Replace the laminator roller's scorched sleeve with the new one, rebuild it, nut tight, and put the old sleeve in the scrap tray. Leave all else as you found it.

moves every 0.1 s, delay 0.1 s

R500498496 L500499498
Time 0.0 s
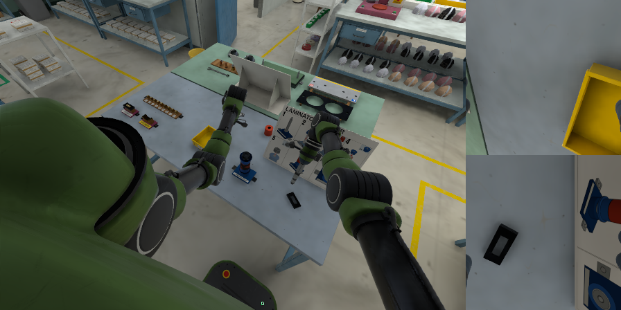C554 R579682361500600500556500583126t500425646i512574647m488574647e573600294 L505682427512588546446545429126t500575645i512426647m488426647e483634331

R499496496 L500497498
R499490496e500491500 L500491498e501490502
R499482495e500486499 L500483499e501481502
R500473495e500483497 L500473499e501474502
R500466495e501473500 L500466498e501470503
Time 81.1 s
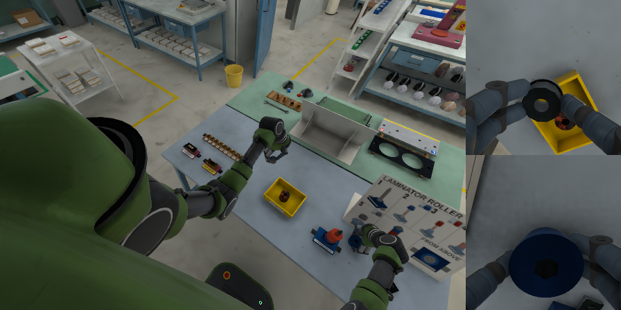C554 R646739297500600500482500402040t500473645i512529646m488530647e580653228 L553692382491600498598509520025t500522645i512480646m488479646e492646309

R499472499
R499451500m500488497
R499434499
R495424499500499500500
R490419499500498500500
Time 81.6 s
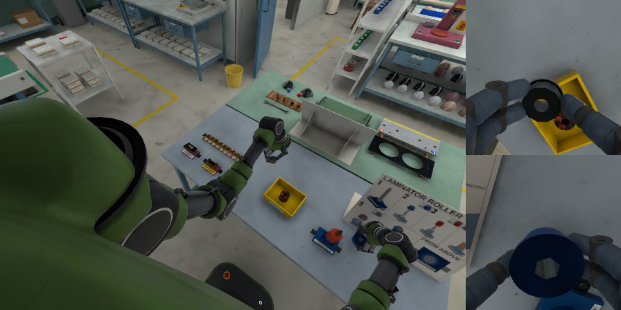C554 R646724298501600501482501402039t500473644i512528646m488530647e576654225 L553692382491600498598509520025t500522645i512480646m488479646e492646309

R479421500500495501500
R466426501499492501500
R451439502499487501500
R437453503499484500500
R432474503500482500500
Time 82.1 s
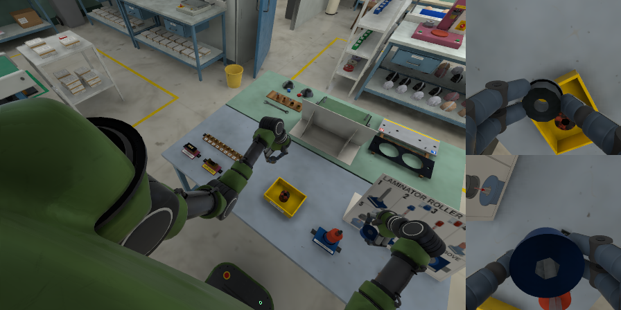C554 R635696298501600500492501400039t500473644i512528646m488530647e569656222 L553692382491600498598509520025t500522645i512480646m488479646e492646309

R435495502500483501500
R450507501500487501500
R470509500
R486505500500496501500
hold
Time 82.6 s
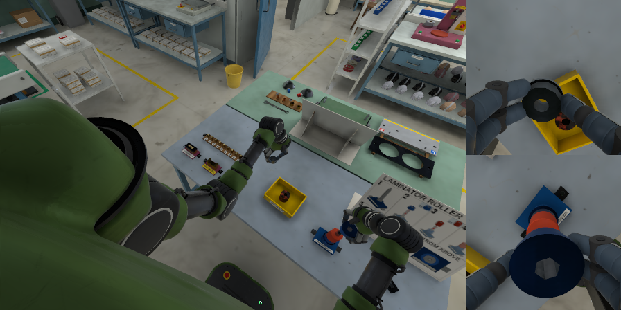C554 R615694299501600500511500401039t500473644i512528646m488530647e562657216 L554692382491600498598509520025t500522645i512480646m488479646e492646309

hold
R499499499
R499500499
R499505500498500500500
R500511501496500500500
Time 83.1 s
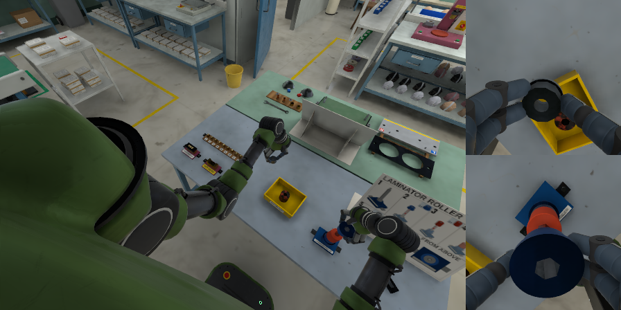C554 R614695299500600499512499401039t500473644i512528646m488530647e562657216 L554692382491600498598509520025t500522645i512480646m488479646e492646309

R500516501t500512497i500489497
R500519500
R499522500
R499523499
R499523499
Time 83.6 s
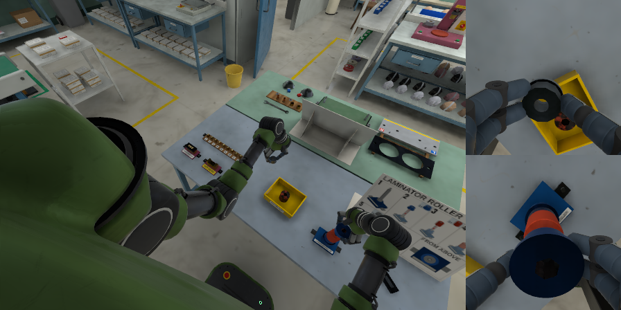C554 R614704300500600497512497401039t500473645i512528646m488529646e562657217 L554692382491600498598509520025t500522645i512480646m488479646e492646309

R499521499
R499515499
hold
hold
hold
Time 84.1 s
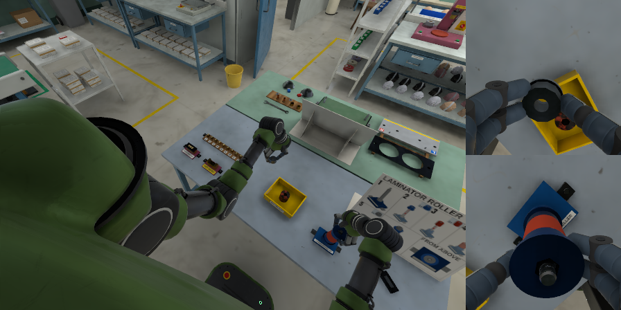C554 R614708300500600497512497401039t500473644i512528646m488529646e562657216 L554692382491600498598509520025t500522645i512480646m488479646e492646309

Rt500510498i500492498m500491498 L512495487500501500500
R500499499t500503500i500497500m500497500 L525492474500502500500t500487496
Rt500499500i500501500m500501500 L540488460500504500500
R500498499t500498500i500502500m500502500 L549486451500505500500
Rt500497500i500503500m500503500 L554485446500506500500
R499495499t500496500i500504500m500504500 L556485444500506500500
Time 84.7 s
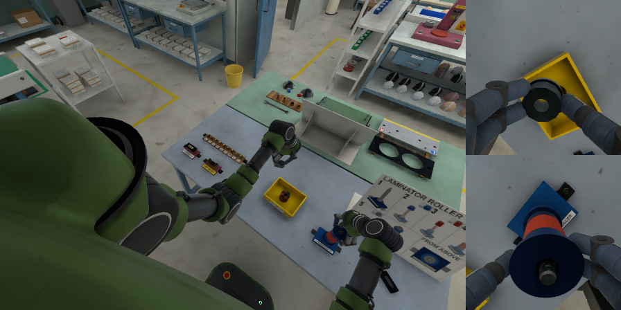C554 R614708300500600497512497401044t500470645i512530647m488531647e562657216 L566688370491600499598509516025t500522645i512480646m488479646e497646304

R499480499t500487500i500512500m500512500 L556485443500506500500
R501463498t500480501i500519500m500519500 L556485442500506500500
R511450494500501499500t500482501m500516500 L555487441500506500500
R524447488500503500500t500489500 L552491438499506500500
R544458479501505500500 L549497435499506500500
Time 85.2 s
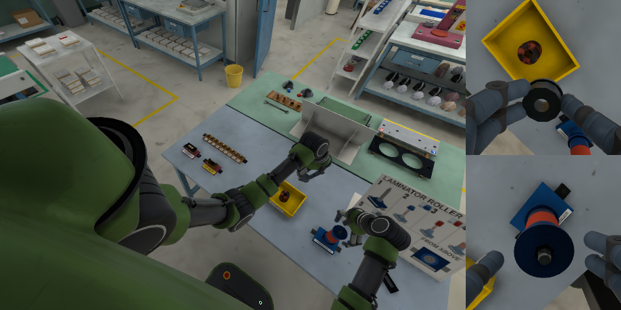C554 R617695298500600497511497401083t500450646i512549647m488550647e564657218 L591683345490599500599510507025t500522645i512480646m488479646e508643298

R561474470501507500500i500502500 L546503433500506499500
R573486464501507500500t500499500 L541509431500506499500
R578492462501508500500 L537514429500506499500
R579494462501508500500 L531519429500505500500
R577494462501508499500 L526523430500505500500
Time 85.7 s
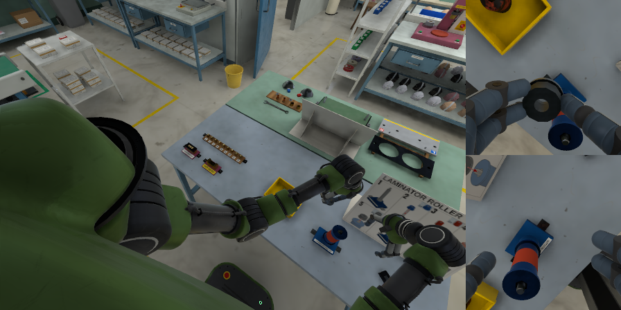C554 R641688287499600499502499400086t500448646i512551647m488551647e575655222 L607686321490599500599510499025t500522645i512480646m488479646e515641289

R568494466501507499500 L519523439500504499500
R555495472501506499500 L513520450499503499500
R535496482 L507513468
hold
hold
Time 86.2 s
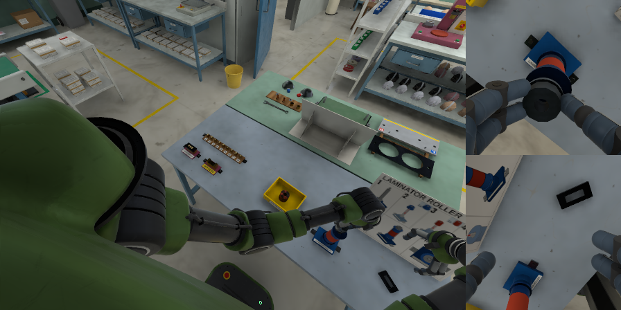C554 R665687276499600501494501400086t500448646i512551647m488551647e587651224 L613694300490599500599510495025t500522645i512480646m488479646e516641283

hold
hold
hold
hold
L499503500501498500500
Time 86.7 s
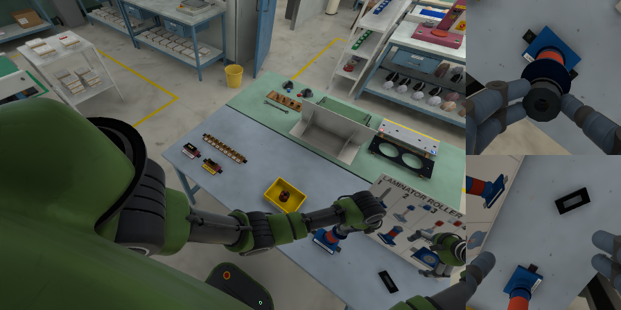C554 R666687276500600500493500400086t500448646i512551647m488551647e588651223 L614695299490600500599510495025t500522645i512480646m488479646e517641282

L498507501501495500500
L498509501501494501500
L498510501
L498509500
L498508500
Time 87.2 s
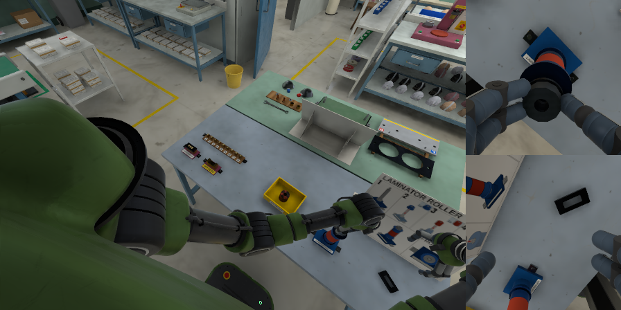C554 R666687276500600500493500400086t500448646i512551647m488551647e588651224 L614698300489599500599511500025t500522645i512480646m488479646e517641282

hold
hold
hold
L499500499500523499500t500484494i500512496m500513495
L498499498500547499500t500480492i500516495m500517494
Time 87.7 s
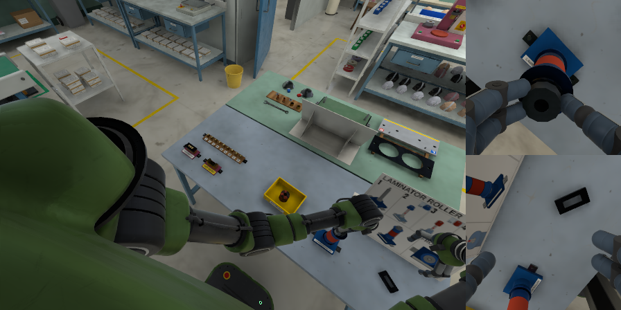C554 R666687276500600500493500400086t500448646i512551647m488551647e588651224 L614699300489599501599511500025t500522645i512480646m488479646e517641282

L498499498500565499500t500479492i500516494
L498499498499573500500i500517494m500517494
L498499498499576500500t500479491i500516494
L498499498499577500500
L497499499499577500500t500479492
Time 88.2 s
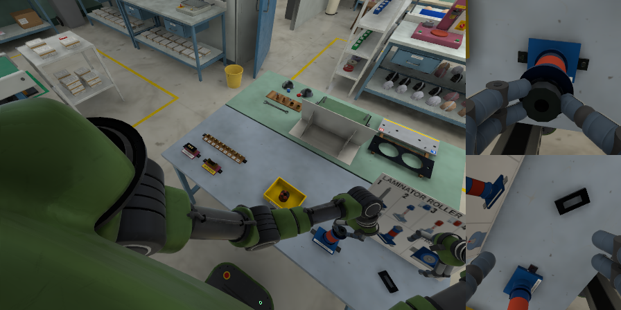C554 R666687276500600500493500400086t500448646i512551647m488551647e588651224 L614699300493599510562512422024t500522645i512481646m488480646e523636287

L497499499500577501500
L497499500501576501500t500478491i500517494m500518493
L497498500502576501500
L497498500502576501500
L497498501502577500500
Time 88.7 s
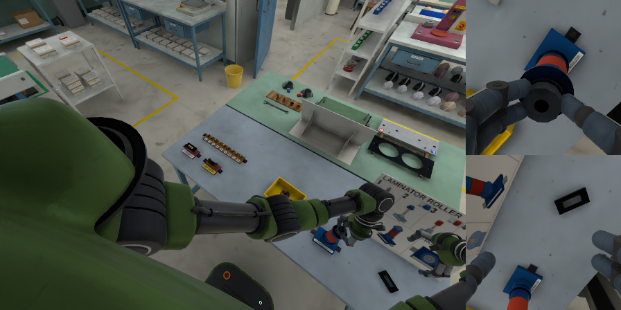C554 R666687276500600500493500400086t500448646i512551647m488551647e588651224 L614699300506599512463514408024t500522645i512481646m488480646e535624289

L498498501501577500500
L498498502501577500500
L499498502501576501500t500477491
L499498502502576501500
L500498502502577501500
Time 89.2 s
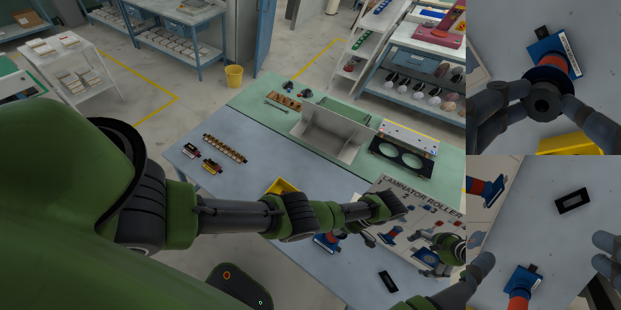C554 R666687276500600500493500400086t500448646i512551647m488551647e588651224 L613700299514599501402514487024t500522645i512481646m488480646e541617285

L500498502502577501500
L501498501503577502500
L501498501504577502500
L501498501504577501500
L501498500504577500500
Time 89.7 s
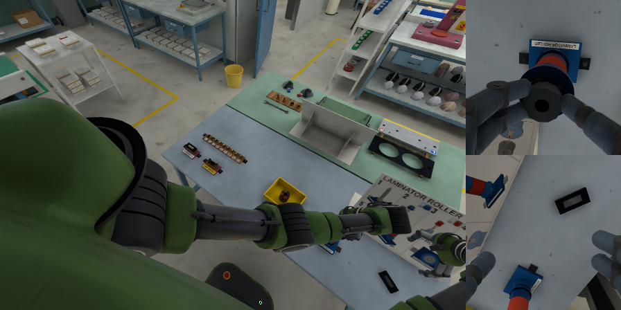C554 R666687276500600500493500400086t500448646i512551647m488551647e588651223 L613700300506599490441512580024t500522645i512481646m488480646e535626280

L501498500503577499500
L501498499502577499500
L501498499502577499500
L501498499501577498500
L501498498501577498500
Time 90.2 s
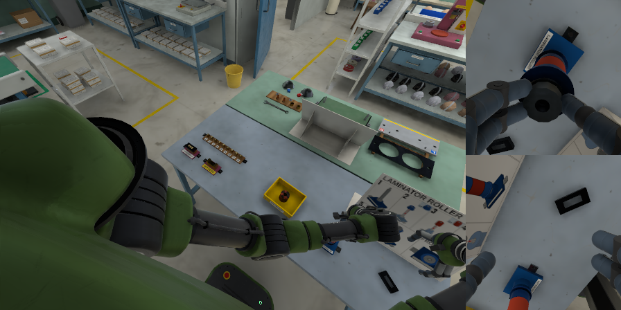C554 R666687275500600500493500400086t500448646i512551647m488551647e588651223 L613700299494599490541511591024t500522645i512481646m488481645e522638278

L501498498501573498500
L501498498501553497500
L500498499500530497500
L500498499
hold
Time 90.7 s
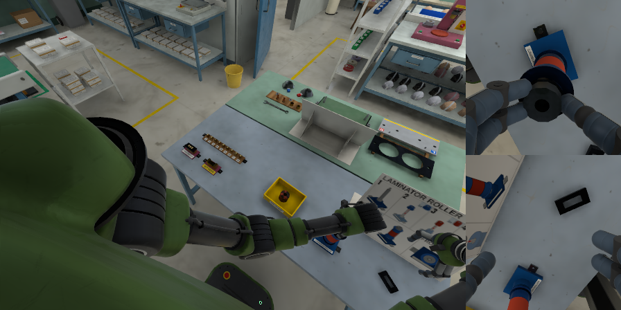C554 R666687275500600500493500400086t500448646i512551647m488551647e588651223 L614700300490600497593510537024t500522645i512481646m488480645e517642280

hold
hold
hold
L500498499500497500500t500488496i500509497m500509497
L500497499500491500500t500501500i500501500m500501500
L499497499500471500500t500502500i500499500m500499500
